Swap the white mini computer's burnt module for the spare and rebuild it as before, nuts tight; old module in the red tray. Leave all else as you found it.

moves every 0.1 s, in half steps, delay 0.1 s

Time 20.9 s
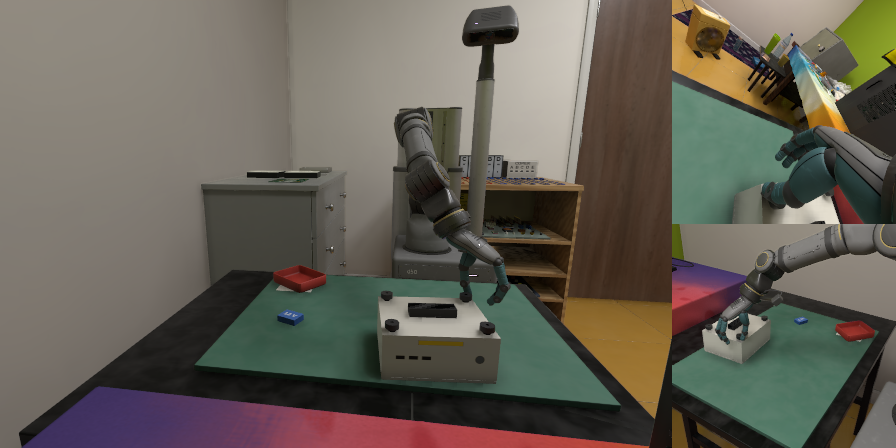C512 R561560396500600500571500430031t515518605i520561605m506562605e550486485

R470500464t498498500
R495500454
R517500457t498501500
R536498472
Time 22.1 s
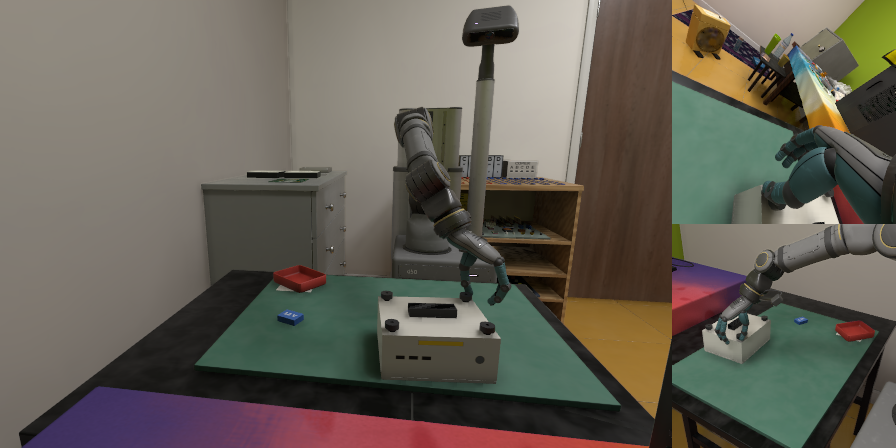C512 R561560396500600500571500430030t516519604i520561605m506562605e550486484

R470500464t498496500
R493500454t497498500
R517500457t497500500
R536498472t497502500
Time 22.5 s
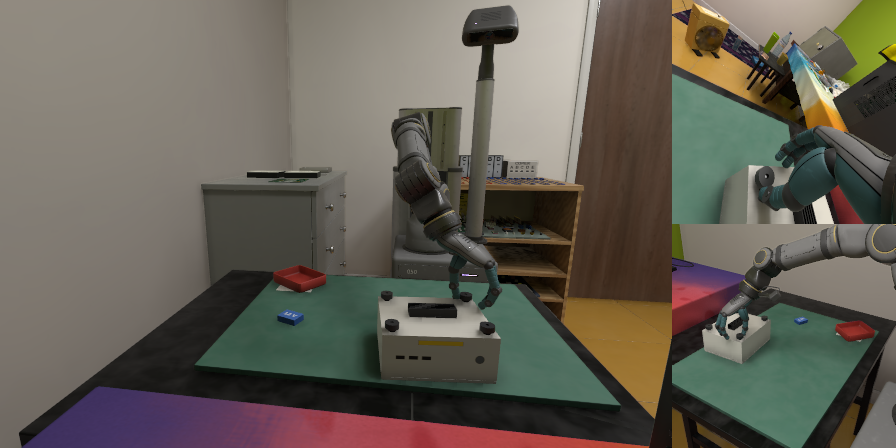C512 R558560390500600500571501430036t513513605i520561605m506562605e548490480

R548498493t499504500
R541498520
R530498538t503503500
R505500548t504501500
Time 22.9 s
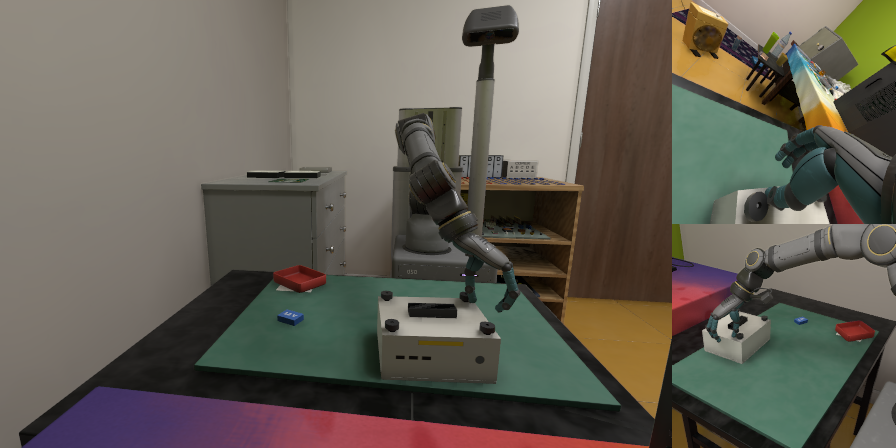C512 R564560390500600500572500430029t510520604i520561605m506562605e551489480

R481500545t504498500
R462500528
R452500507t501496500
R457500483t499496500
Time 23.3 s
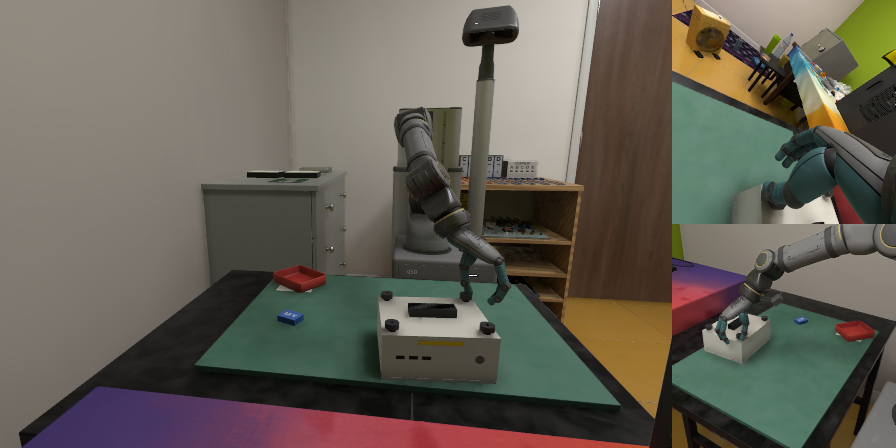C512 R561560396500600500571500430030t515519604i520561605m506562605e550486485

R470500464
R493500454t497498500
R517500457t497500500
R537498474t498502500
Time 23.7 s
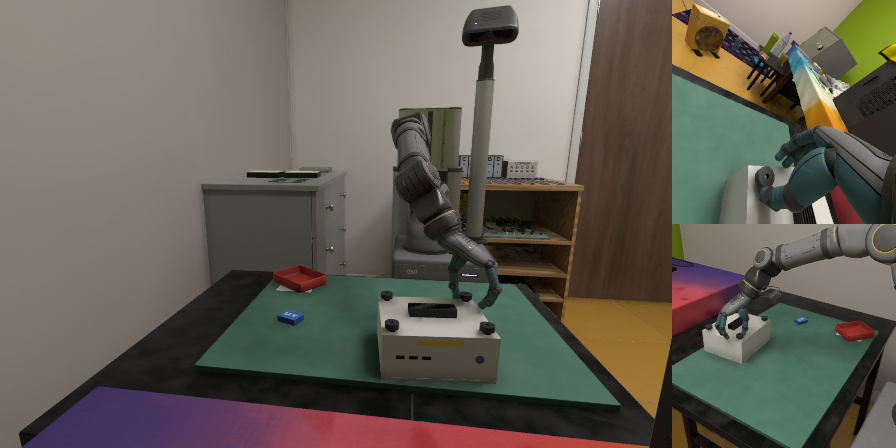C512 R558560390500600500571500430035t513514604i520561605m506562605e548490480

R548498493t499503500
R543498519t501503500
R530498536t503503500
R505500548t505501501
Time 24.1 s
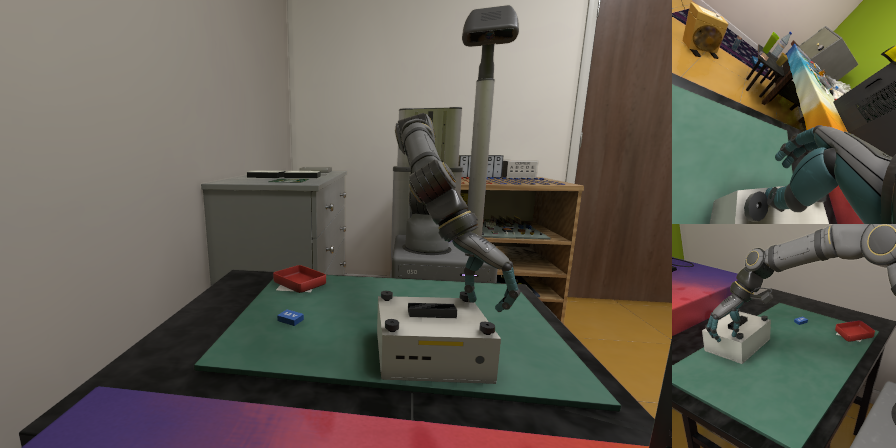C512 R564560390500600500572500430030t510519604i520561605m506562605e551489480

R481500545t504499501
R462500528t503497501
R453500511
R462500500t499496500
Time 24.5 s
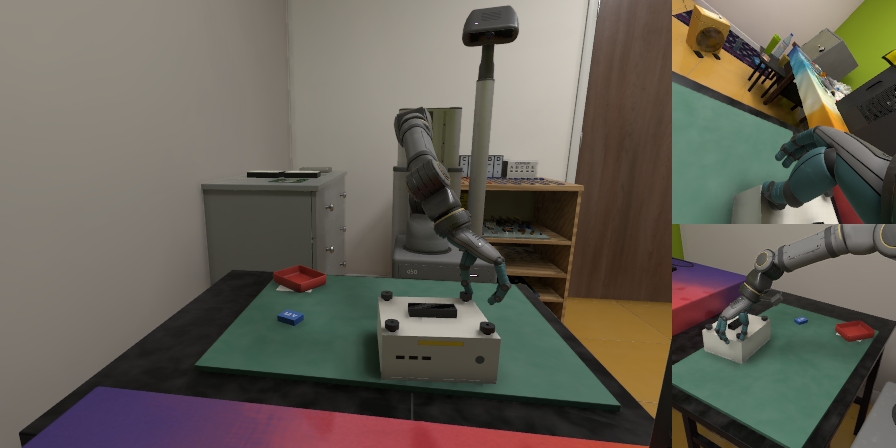C512 R561560396500600500571500430030t516519605i520561605m506562605e550486485

R476500497
Rt497497500
Rt498500500
hold
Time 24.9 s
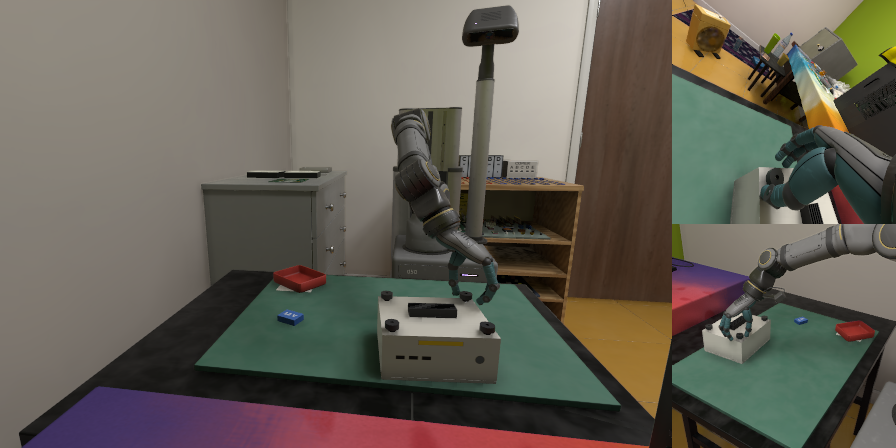C512 R558560395500600500571500430033t513516605i520561605m506562605e548487484

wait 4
R495498482
R494498466
R503500456
R519500457
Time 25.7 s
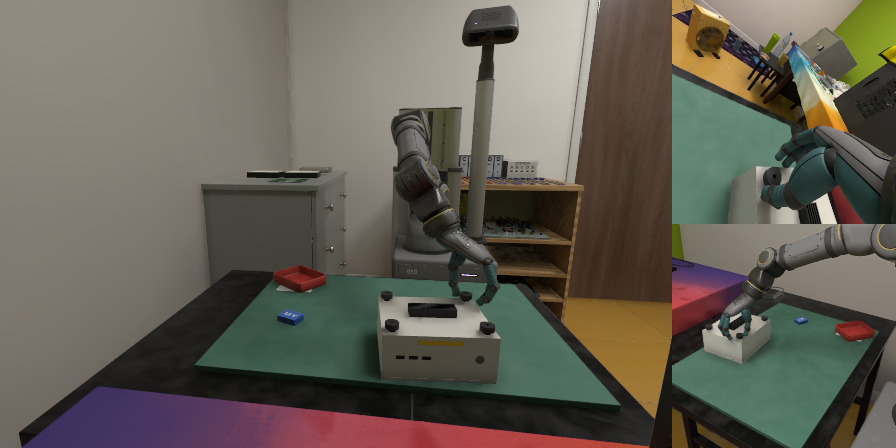C512 R557560393500600500571501430033t513516605i520561605m506562605e548489481

R537500474t500502499
R546498493
R541498518
R528498536t503501500
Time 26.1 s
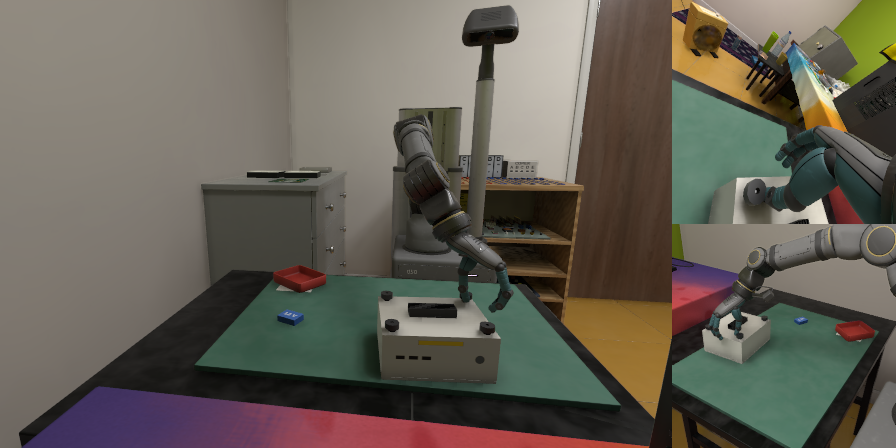C512 R562560389500600501571501430031t511518604i520561605m506562605e550490479

R505498546
R481500543t502499501
R464500528t501498501
R452500507t500498500
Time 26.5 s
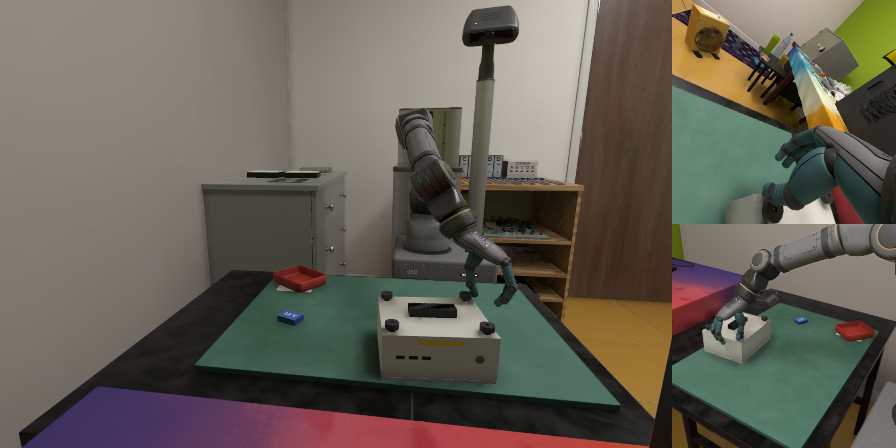C512 R563560395500600500571500430030t514518604i520561605m506562605e550486484

R457498483
R470500464t498499500
R495500454
R517500457t498501500
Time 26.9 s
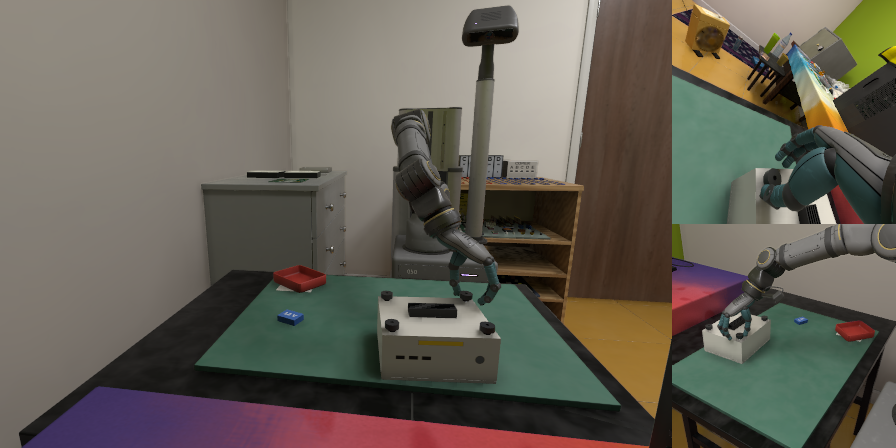C512 R557560393500600500571500430033t513516604i520561605m506562605e548489481

R537498474
R546500495
R541498520t501501500
R528500536
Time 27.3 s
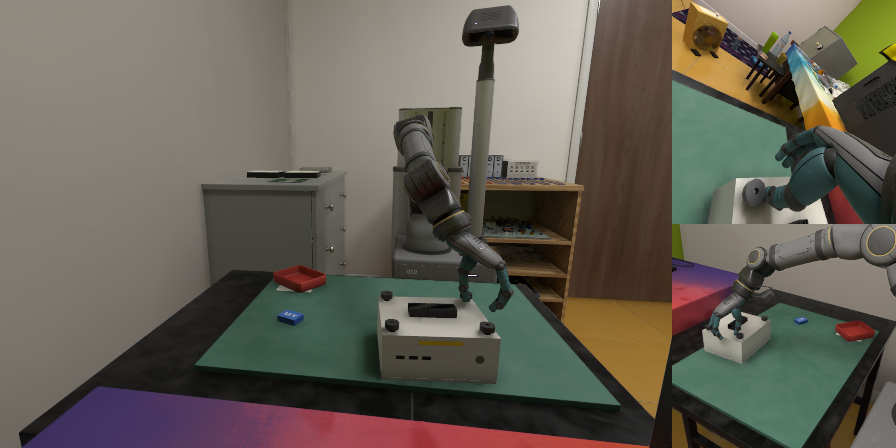C512 R562560389500600500571501430031t510518604i520561605m506562605e550490479

R505498546t503499500
R481500543
R464500528t501497501
R452500507t500497501
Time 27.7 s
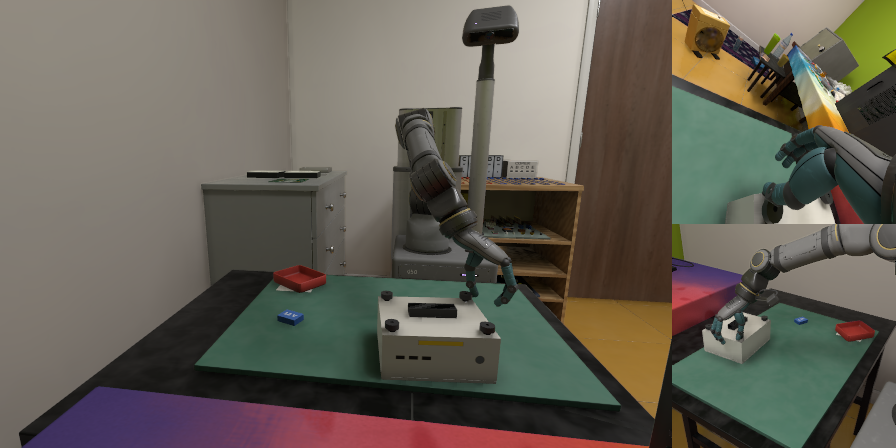C512 R563560395500600500571500430030t514518604i520561605m506562605e550486484

R457498483
R470498464
R495500456
R517500457t499501499
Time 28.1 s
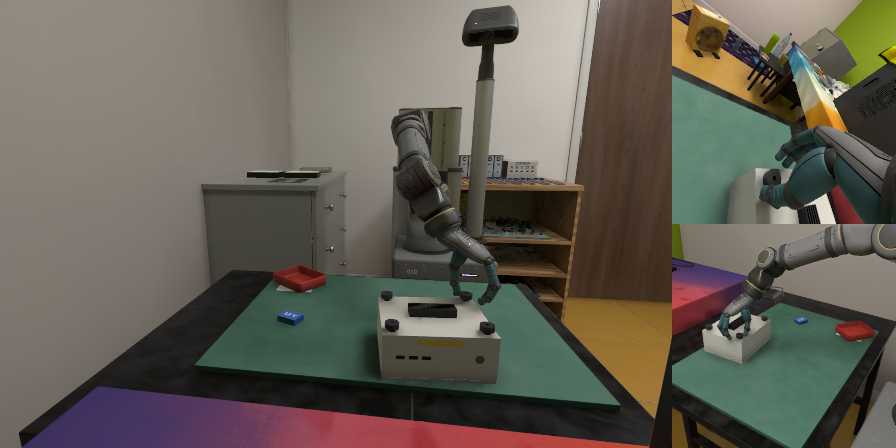C512 R557560393500600500571500430033t514515605i520561605m506562605e548489481

R537500474t499502499
R546500493
R541498518t501502500
R530500536
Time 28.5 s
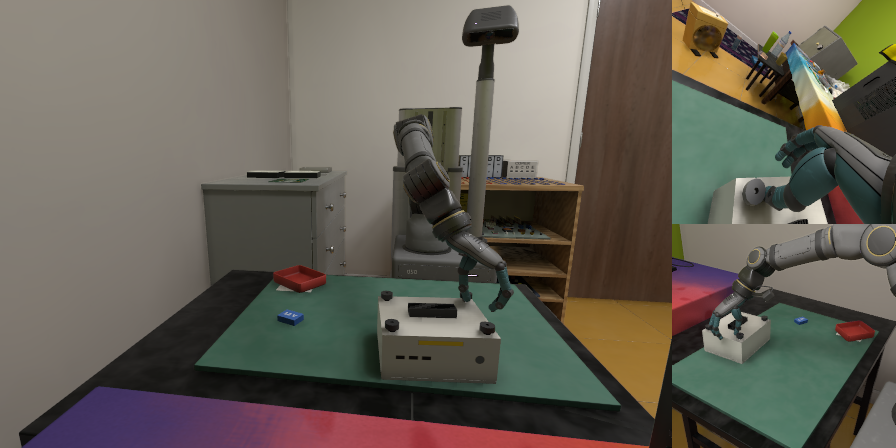C512 R562560389500600501571501430031t510518604i520561605m506562605e550490479

R505498546
R483500545t502498500
R462498528
R452500507t500497500
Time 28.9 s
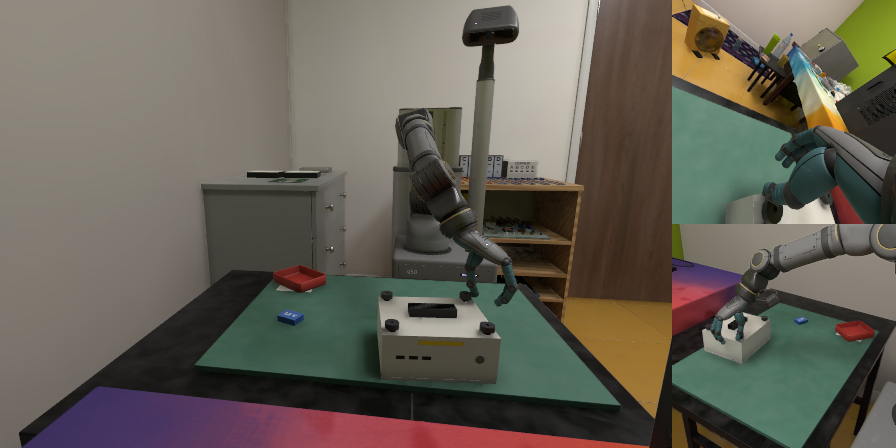C512 R563560395500600500571500430030t514518604i520561605m506562605e550486485

R457500483
R470500464
R495500454t498501500
R517500457
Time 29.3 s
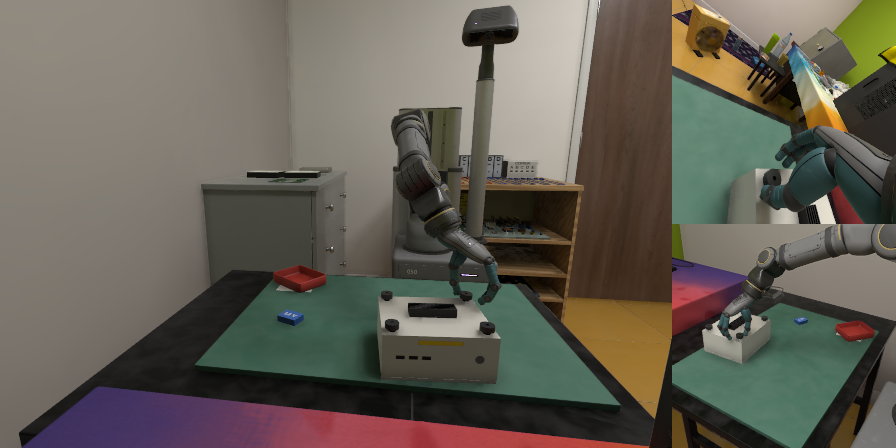C512 R557560393500600500571500430033t513516604i520561605m506562605e548489481

R537500474
R546500493
R541498520t501501501
R528500536
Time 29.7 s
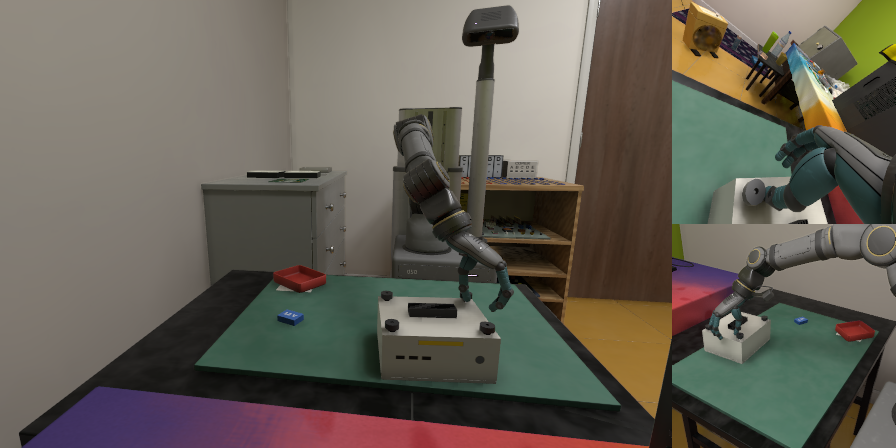C512 R562560389500600500571501430031t510518604i520561605m506562605e550490479

R505498546t503499501
R481500543
R463500526t501497500
R454500509t500497500
